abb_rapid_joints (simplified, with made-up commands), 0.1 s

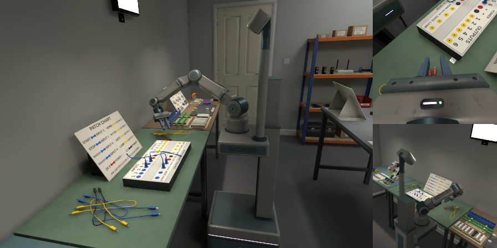R joints 29 58 42 81 2 83 51, 545 69 109, -53 53 -66, 71 70 0, 27. Torso joints 520. Base. Camera 36 1477 639, 24 -92 -32, -97 -23 -5
MoveAbsJ [29.3,58.4,41.7,81.1,1.7,82.7,51.4], v10, fine, tool0;
g_MoveTo 26.8;
Set_torso [520.1];
Set_base [0.0,0.0,0.0];

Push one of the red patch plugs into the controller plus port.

MoveAbsJ [30.1,65.2,39.8,77.4,2.5,83.7,48.9], v300, fine, tool0;
